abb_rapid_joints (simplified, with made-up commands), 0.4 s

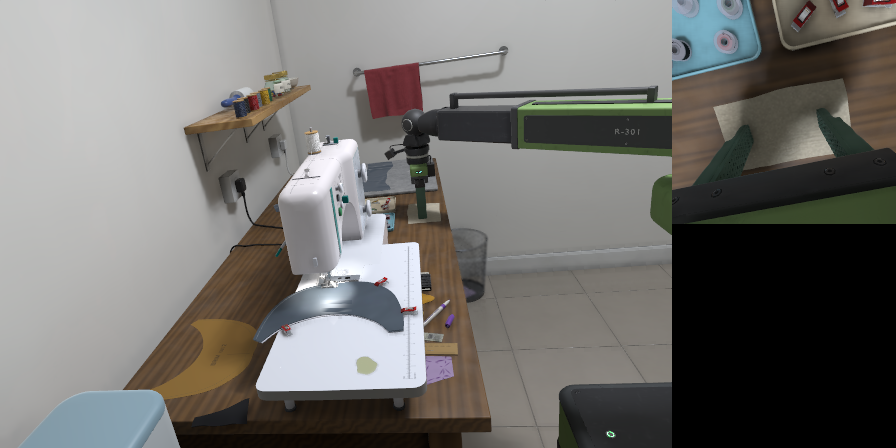R joints 38 186 0 -90 -38, 607 -434 754, 0 0 -100, 0 -100 0, 81. Torso joints 509. Camera 602 919 1253, 18 -92 -35, -98 -14 -15
MoveAbsJ [38.0,185.6,0.1,-89.8,-38.1], v10, fine, tool0;
g_MoveTo 81.0;
Set_torso [509.5];

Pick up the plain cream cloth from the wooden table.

g_MoveTo 71.0;
